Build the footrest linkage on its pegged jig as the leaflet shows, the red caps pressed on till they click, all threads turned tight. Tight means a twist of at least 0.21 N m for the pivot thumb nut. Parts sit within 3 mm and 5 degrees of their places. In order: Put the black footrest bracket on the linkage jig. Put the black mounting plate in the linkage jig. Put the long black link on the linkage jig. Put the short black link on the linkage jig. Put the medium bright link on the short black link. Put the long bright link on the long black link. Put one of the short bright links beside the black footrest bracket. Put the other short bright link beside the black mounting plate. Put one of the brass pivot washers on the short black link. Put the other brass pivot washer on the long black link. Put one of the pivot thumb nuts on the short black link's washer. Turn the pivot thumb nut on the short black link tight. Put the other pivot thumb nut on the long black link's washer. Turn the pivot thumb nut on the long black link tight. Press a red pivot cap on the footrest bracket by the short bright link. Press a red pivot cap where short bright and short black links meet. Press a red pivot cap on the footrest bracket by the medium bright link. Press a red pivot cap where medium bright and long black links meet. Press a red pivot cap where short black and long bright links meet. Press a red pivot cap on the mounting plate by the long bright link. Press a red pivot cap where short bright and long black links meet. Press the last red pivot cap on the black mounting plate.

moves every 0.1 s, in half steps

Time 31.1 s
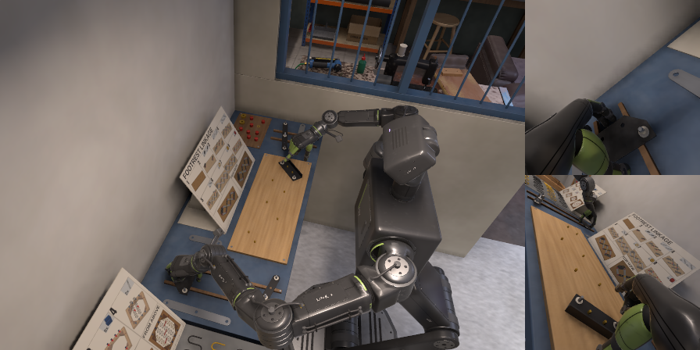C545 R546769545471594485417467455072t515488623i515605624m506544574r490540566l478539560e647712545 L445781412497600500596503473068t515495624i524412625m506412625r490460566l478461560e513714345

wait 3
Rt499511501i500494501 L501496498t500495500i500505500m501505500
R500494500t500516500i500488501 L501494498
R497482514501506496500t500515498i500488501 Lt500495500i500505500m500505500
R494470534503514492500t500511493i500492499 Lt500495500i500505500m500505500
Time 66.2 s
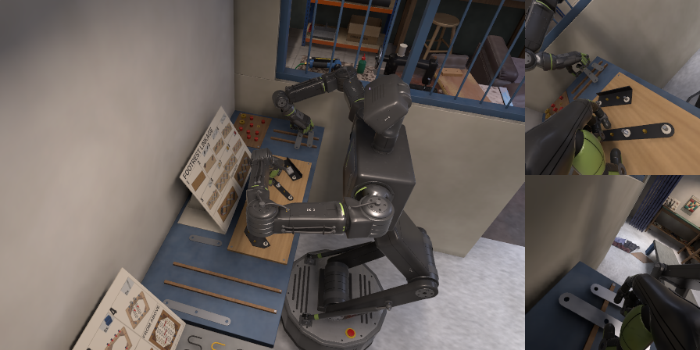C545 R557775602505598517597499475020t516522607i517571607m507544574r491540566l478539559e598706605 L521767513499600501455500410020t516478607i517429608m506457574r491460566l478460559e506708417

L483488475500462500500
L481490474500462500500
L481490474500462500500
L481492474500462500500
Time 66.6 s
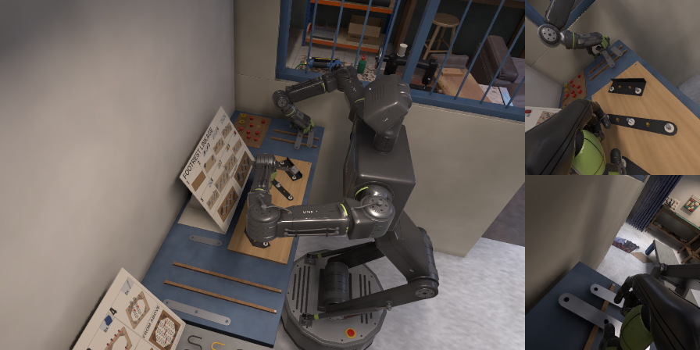C545 R557775602505598517597500475020t516522607i517571607m507544574r491540566l478539559e598706605 L517765508499600501482500402020t516478607i517429608m506457574r491460566l478460559e506703410

L482494473500460500500
L482494473500460500500
L481494474500462500500
L481496474498462499500
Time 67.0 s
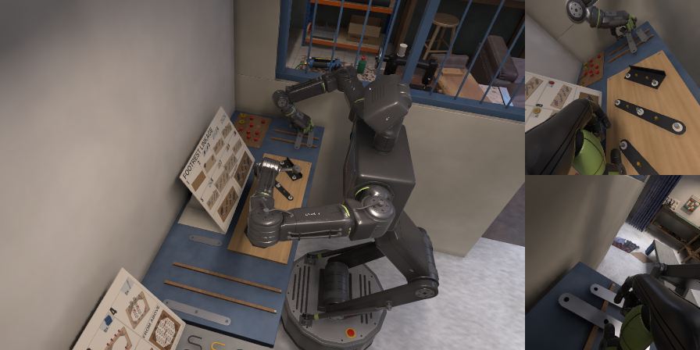C545 R557775602505598517597500475020t516522607i517571607m507544574r491540566l478539559e598706605 L512764502499600500511501401020t516478607i517429608m506457574r491460566l478460559e507700404

L480498472498460499500e503494484
L481496474500460500500e503496484
L481496474502462501500
L482498473500462500500
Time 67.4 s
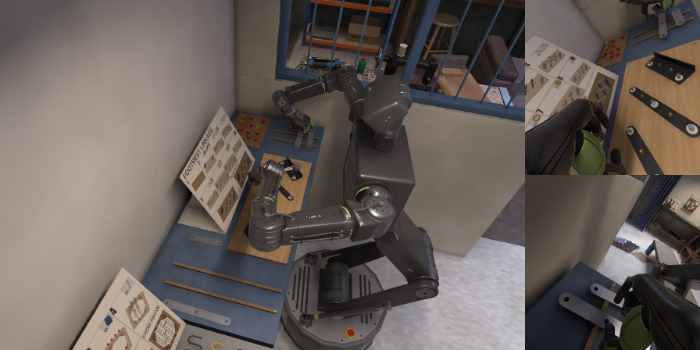C545 R557775602505598517597500475020t516522607i517571607m507544574r491540566l478539559e598706605 L508764497499600500539500408020t516478607i517429608m506457574r491460566l478460559e508700400

L482496473500462500500
L481498474500462500500
L480498474500460500500
L481498474500460500500
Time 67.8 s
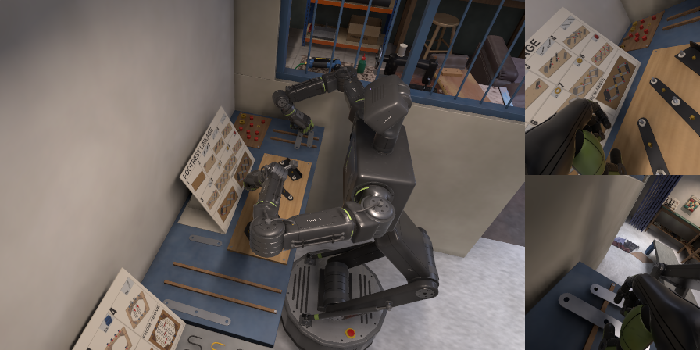C545 R557775602505598517597500475020t516522607i517571607m507544574r491540566l478539559e598706605 L503764492500600500564500423020t516478607i517429608m506457574r491460566l478460559e509702397

L482498473500462500500
L482498473500462500500e500498500
L482498473498462499500e499496504
L481496474498462499500e498498506
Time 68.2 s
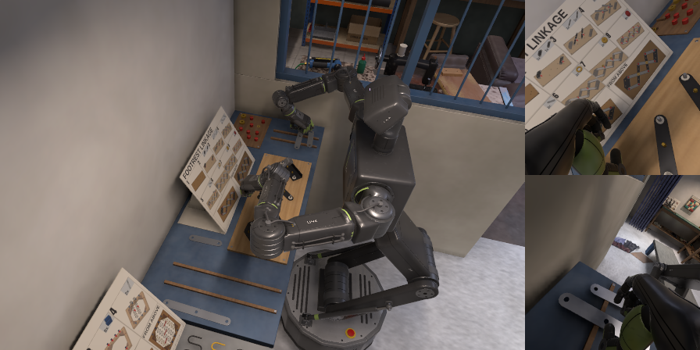C545 R557775602505598517597500475020t516522607i517571607m507544574r491540566l478539559e598706605 L499764486500600500583500445020t516478607i517429608m506457574r491460566l478460559e509702397

Re498494499 L480496474499462502500e499502508
L480498474499462502500e497498508
L481498474500462500500
L482500473500462500500
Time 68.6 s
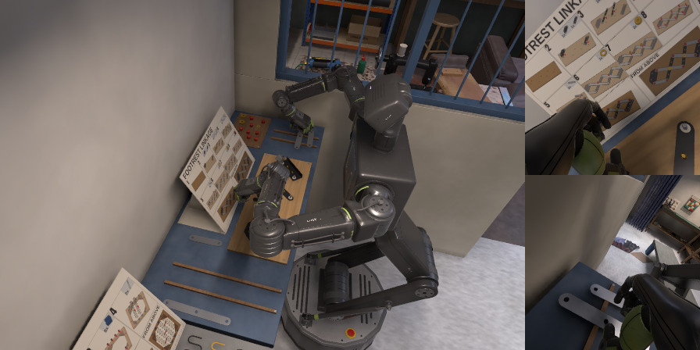C545 R557775602505598517597500475020t516522607i517571607m507544574r491540566l478539559e597705605 L495763481500600500596500471020t516478607i517429608m506457574r491460566l478460559e509702398

L482498473500462500500
L481496474500462500500
L485496478500464500500
L490496486499478502500
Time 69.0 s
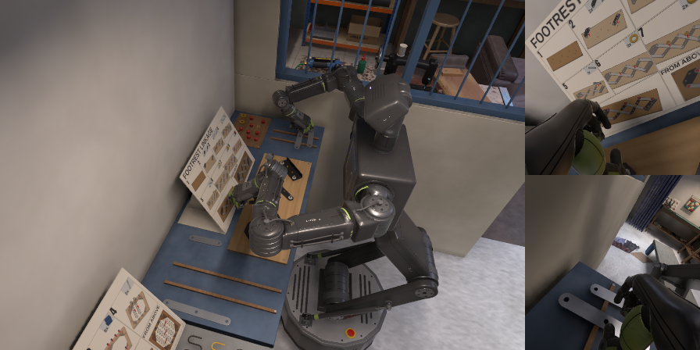C545 R557775602505598517597500475020t516522607i517571607m507544574r491540566l478539559e598705605 L491763476500600501600500498020t516478607i517429608m506457574r491460566l478460559e508703399

hold
L501500496
hold
hold
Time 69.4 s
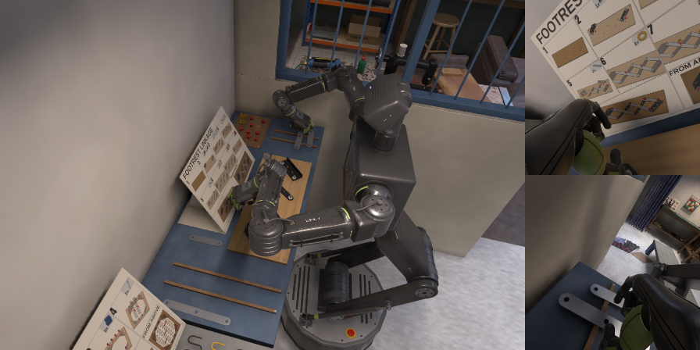C545 R557775602505598517597500475020t516522607i517571607m507544574r491540566l478539559e598705605 L490763475500600500600500502020t516478607i517429608m506457574r491460566l478460559e508703399

hold
R501498496
R502496494 L503498499
hold
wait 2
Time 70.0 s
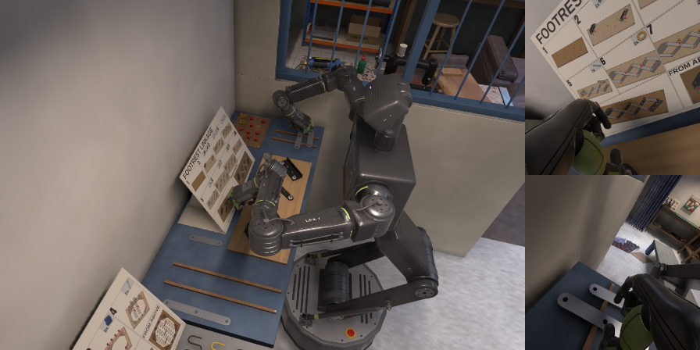C545 R557775602505598517597500475020t516522607i517571607m507544574r491540566l478539559e598705605 L490763475500600500600500501020t516478607i517429608m506457574r491460566l478460559e508704399

R500514500
R498530499
R498534499
R500528500
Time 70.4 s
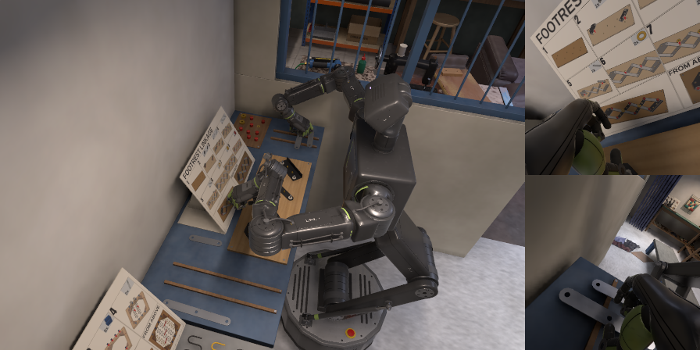C545 R557780602505598517597499475020t516522607i517571607m507544574r491540566l478539559e596706605 L490763475500600500600500501020t516478607i517429608m506457574r491460566l478460559e508704399

R501522498
R503514499
R501506498
R501500498
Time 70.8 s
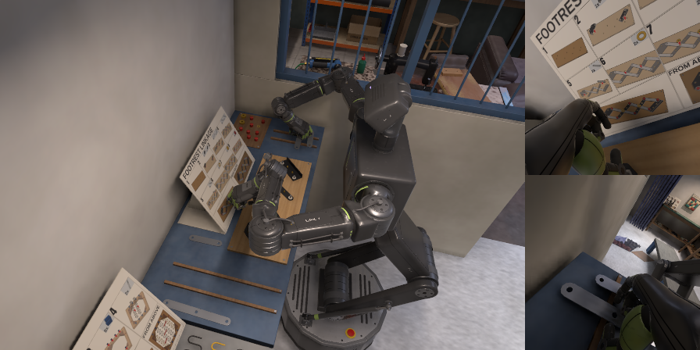C545 R557784602505598517597500475020t516522607i517571607m507544574r491540566l478539559e594707605 L490763475500600500600500501020t516478607i517429608m506457574r491460566l478460559e508704399

hold
hold
Rt501505500i500495500
hold
Ri501495500
